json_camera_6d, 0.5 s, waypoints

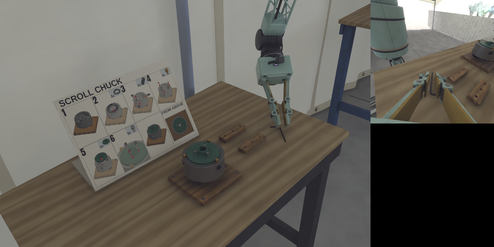R 344 -13 1207, 5 93 -36, -100 7 4, 17. Camera 1597, -8 -83 -56
{"arm": {"position": [0.344, -0.013, 1.207], "rotation": [-0.066, -0.361, -0.930, -0.996, 0.074, 0.042], "gripper": 0.017}}

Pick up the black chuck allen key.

{"arm": {"position": [0.345, 0.007, 1.221], "rotation": [-0.066, -0.360, -0.931, -0.996, 0.073, 0.043], "gripper": 0.017}}
